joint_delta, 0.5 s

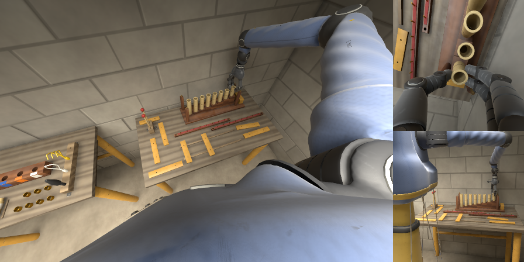R joints 93 47 -120 70 -64 11 100, 866 -553 195, 0 0 -100, 97 25 0, 25, tips 0 -24 176, 15 23 178, -15 24 178. Torso joints 903. Base. Head -16 58. Camera 125 -28 923, 50 -14 -85, -28 -96 0

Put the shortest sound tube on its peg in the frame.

R486496503491510496498485t500514495i500489496m500489496 B500500500
